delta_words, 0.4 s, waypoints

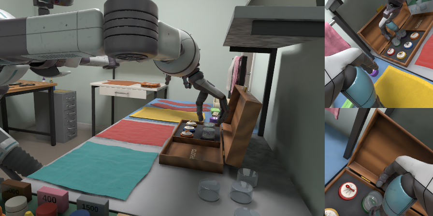R 213 232 907, 0 100 -1, 98 0 -21, 53, tips 21 21 153, 30 94 155, 6 95 155. L 87 129 1217, 0 100 0, -74 0 68, 119, tips 22 14 152, 30 -130 154, 6 -130 154. Camera 1096, 1 22 98, 100 -6 0

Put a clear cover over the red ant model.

R left 59 up 16 near 136 ccw 15 open 10t500495500i500505500m500505500 L right 0
